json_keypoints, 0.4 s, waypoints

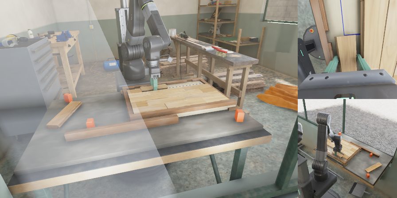R 392 53 843, 0 0 -100, 100 -1 0, 59. Base. Camera 1297 -157 1226, -88 18 -43, 22 97 -5
{"arm": {"points": [392.4, 53.7, 963.2, 352.8, 53.7, 843.2, 432.0, 53.2, 843.2]}, "base": [0.0, 0.0, 0.000]}

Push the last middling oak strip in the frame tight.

{"arm": {"points": [378.0, 53.2, 977.8, 352.0, 53.5, 854.1, 430.8, 53.4, 863.0]}, "base": [-0.1, -0.1, 0.000]}
